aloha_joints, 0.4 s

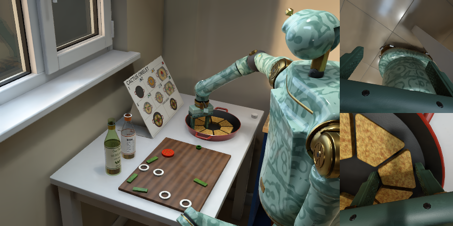R joints 27 83 -58 75 109 -61 71, 318 -627 781, 0 -1 -100, 91 41 0, 64. L joints 7 -2 -12 97 40 -122 53, 377 165 709, 0 0 -100, 0 -100 0, 110. Torso joints 338. Base. Camera 442 931 1662, 1 -89 -46, -100 -4 4
[0.126, -0.039, -0.205, 1.699, 0.692, -2.122, 0.930, 1.00, 0.479, 1.450, -1.016, 1.302, 1.909, -1.061, 1.235, 0.58, 0.338, 0.000, 0.000, 0.000]

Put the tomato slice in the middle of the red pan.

[0.127, -0.039, -0.205, 1.699, 0.692, -2.122, 0.929, 1.00, 0.510, 1.547, -0.984, 1.448, 1.925, -1.143, 1.345, 0.62, 0.338, 0.000, 0.000, 0.000]
